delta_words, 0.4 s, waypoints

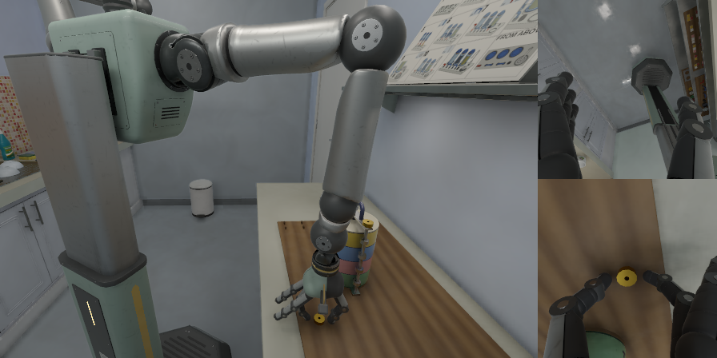R 133 520 442, 1 100 1, -99 1 14, 39, tips 0 -29 145, 23 100 131, 0 28 147, -23 102 129. L -525 -4 1191, 0 100 0, 90 0 -44, 126, tips 0 76 145, 23 -74 147, 0 -74 147, -23 -74 147. Base. Camera 1367, 1 35 94, 100 -2 0

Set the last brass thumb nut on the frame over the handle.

R left 1 down 1 near 1 tipaway 0 close 10t500506500i500503497m500494500r500499501 L right 0 tipaway 0 B500500500
